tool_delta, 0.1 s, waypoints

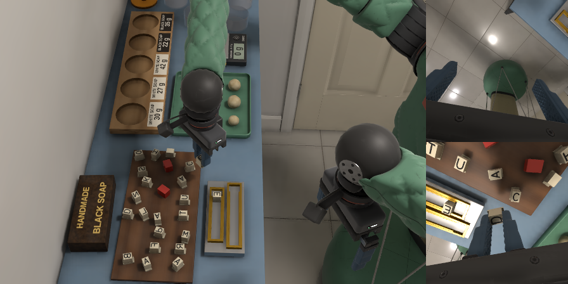R -16 957 785, 0 100 0, -62 0 79, 17. L 221 787 481, 0 100 0, -36 0 93, 110. Camera 1038, 1 76 66, 100 -1 0

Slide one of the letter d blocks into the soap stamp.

R504459499500501436483 L500500500500500500500
